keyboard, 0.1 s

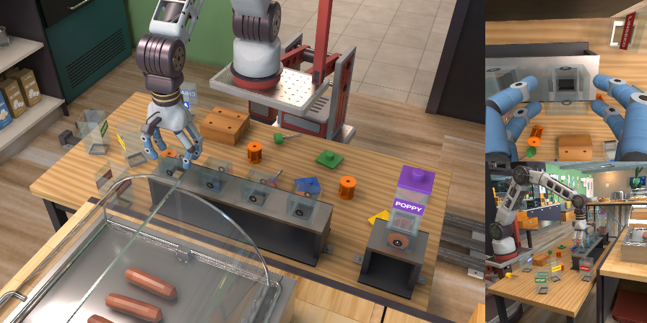R -166 710 853, 0 100 -1, -91 0 41, 67, tips 18 -42 146, 18 41 146, -18 41 146, -18 -41 146. Base. Camera 865, -1 65 76, 100 1 0

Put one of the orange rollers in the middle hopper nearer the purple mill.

> r4 x1
